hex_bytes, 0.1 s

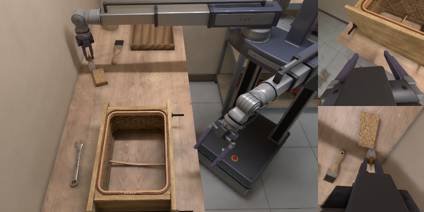R -376 867 1038, -1 100 0, -91 -1 -42, 20. L 168 812 426, -53 76 -38, -59 0 81, 80. Camera 966, 0 78 63, 100 0 0

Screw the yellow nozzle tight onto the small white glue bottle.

7FC8058058057FFA8BFED800800800800800800000
